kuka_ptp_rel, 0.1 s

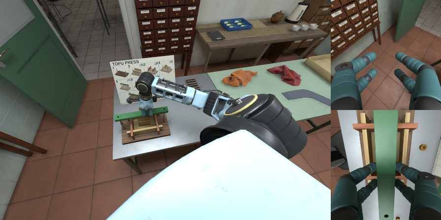R joints 25 39 -33 99 48 -92 62, 468 -234 166, 5 9 -99, 86 -50 0, 28, tips 19 -21 131, 19 22 131, -19 22 130, -19 -22 130. L joints -10 44 32 127 44 -76 103, 490 450 399, 78 11 -62, 14 -99 0, 34, tips 19 25 131, 19 -25 131, -19 -25 131, -19 25 131. Torso joints 869. Base. Head -42 55. Camera 106 -47 758, 42 -38 -82, -67 -74 0

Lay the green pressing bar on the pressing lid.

R: PTP_REL {A1 -0.23, A2 0.01, A3 -0.01, A4 -0.24, A5 -0.07, A6 0.48, A7 -0.19}
R: GRIP(12.6)
L: GRIP(33.6)
